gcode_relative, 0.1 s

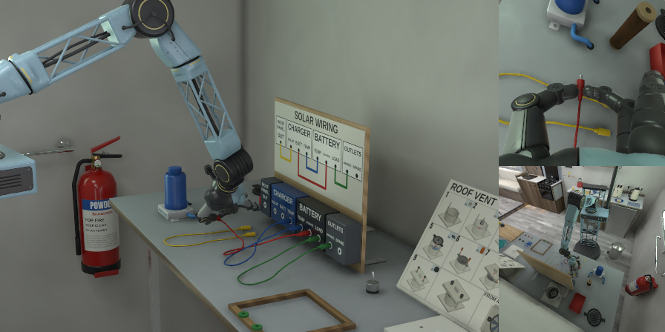R 779 15 50, 25 63 -74, 97 -12 22, 6, tips 0 -18 158, 30 113 167, 0 12 161, -30 125 157. Camera -489 -1793 780, 59 77 -25, 79 -61 0

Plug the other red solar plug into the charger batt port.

G91 G1 X0.1 Y-6.4 Z5.3 A2.0 B-3.2 C-4.1 S0.0
